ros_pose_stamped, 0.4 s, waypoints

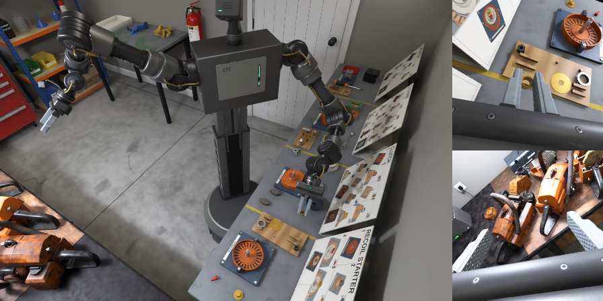R 105 -813 468, 42 -75 -51, -91 -33 -26, 110. L 585 114 109, 59 -52 -62, -66 -75 0, 17. Base. Camera 1098 -299 1100, -69 15 -71, 27 96 -6
right_pose: {position: {x: 0.1049, y: -0.8133, z: 0.4679}, orientation: {x: 0.676, y: -0.548, z: 0.459, w: 0.182}}
right_gripper: {position: 0.1100}
left_pose: {position: {x: 0.5852, y: 0.1144, z: 0.1092}, orientation: {x: 0.843, y: -0.318, z: 0.406, w: 0.152}}
left_gripper: {position: 0.0169}
base: {forward: 0.0000, left: 0.0000, turn_left: 0.000}

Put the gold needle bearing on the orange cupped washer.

right_pose: {position: {x: 0.1047, y: -0.8131, z: 0.4679}, orientation: {x: 0.676, y: -0.548, z: 0.459, w: 0.182}}
left_pose: {position: {x: 0.4404, y: 0.1607, z: 0.1352}, orientation: {x: 0.811, y: -0.392, z: 0.390, w: 0.190}}
left_gripper: {position: 0.0000}
base: {forward: 0.0003, left: 0.0000, turn_left: 0.000}
